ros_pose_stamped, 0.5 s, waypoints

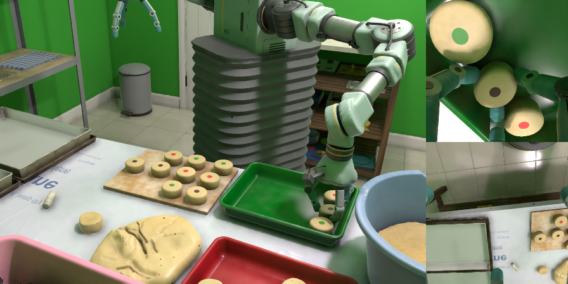R 449 -56 334, 0 0 -100, 0 100 0, 142, tips 0 -82 147, 71 41 147, -71 41 147. L 258 674 24, 0 0 -100, 52 -85 0, 43, tips 0 28 146, 26 -15 146, -26 -15 146. Base. Camera 963 1281 649, -47 -76 -45, -86 52 2
right_pose: {position: {x: 0.4489, y: -0.0558, z: 0.3336}, orientation: {x: -0.001, y: -1.000, z: 0.000, w: 0.001}}
right_gripper: {position: 0.1421}
right_thumb: {thumb_x: 0.0000, thumb_y: -0.0818, thumb_z: 0.1467}
right_index: {index_x: 0.0707, index_y: 0.0408, index_z: 0.1467}
right_middle: {middle_x: -0.0707, middle_y: 0.0408, middle_z: 0.1467}
left_pose: {position: {x: 0.2577, y: 0.6739, z: 0.0243}, orientation: {x: -0.963, y: -0.271, z: -0.001, w: 0.000}}
left_gripper: {position: 0.0430}
left_thumb: {thumb_x: 0.0000, thumb_y: 0.0284, thumb_z: 0.1461}
left_index: {index_x: 0.0259, index_y: -0.0147, index_z: 0.1463}
left_middle: {middle_x: -0.0263, middle_y: -0.0150, middle_z: 0.1464}
base: {forward: 0.0000, left: 0.0000, turn_left: 0.000}

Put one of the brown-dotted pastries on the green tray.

right_pose: {position: {x: 0.4489, y: -0.0554, z: 0.3335}, orientation: {x: -0.001, y: -1.000, z: 0.000, w: 0.002}}
left_pose: {position: {x: 0.2796, y: 0.6543, z: 0.0709}, orientation: {x: -0.962, y: -0.275, z: 0.000, w: 0.000}}
left_gripper: {position: 0.0533}
left_thumb: {thumb_x: 0.0000, thumb_y: 0.0338, thumb_z: 0.1464}
left_index: {index_x: 0.0295, index_y: -0.0169, index_z: 0.1466}
left_middle: {middle_x: -0.0298, middle_y: -0.0173, middle_z: 0.1466}
base: {forward: -0.0001, left: -0.0001, turn_left: 0.000}
